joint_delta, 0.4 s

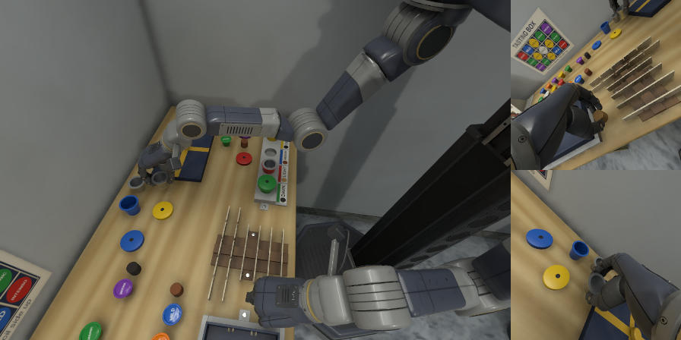R joints -5 42 1 58 -7 -62 10, 679 -165 55, 2 0 -100, 100 -8 2, 29, tips 15 24 124, 24 68 126, 6 69 125, -10 40 59, -21 39 54. L joints -1 -4 3 118 11 -77 -16, 417 175 62, 2 -1 -100, -97 26 -2, 19, tips 15 -30 124, 24 -63 126, 7 -64 125, -10 -41 59, -21 -40 53. Torso joints 565. Base. Camera 484 261 595, -11 -63 -77, -99 13 4

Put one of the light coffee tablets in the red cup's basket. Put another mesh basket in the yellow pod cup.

R546450513692571361378485t501507499i499496499m500497499r499502498l500502498 L436564438550476394543485t500493498i499504499m500503499r500499499l500499499 B500500500
